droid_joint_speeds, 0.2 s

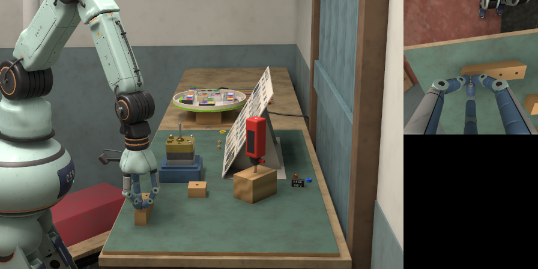R joints 37 34 114 7 28 -96, 351 -277 67, 0 -1 -100, 60 80 0, 4, tips 0 -10 146, 9 5 146, -9 5 145. Torso joints 306. Base. Camera 614 -1718 693, -7 95 -29, 100 6 -2

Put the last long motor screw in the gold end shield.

[0.00, 0.00, 0.00, 0.00, 0.00, 0.00, 0.99, 0.000, -0.001, 0.003, 0.000, 0.000, 0.001, 0.004, 0.000, 0.000, 0.000, 0.000, 0.000, 0.00]
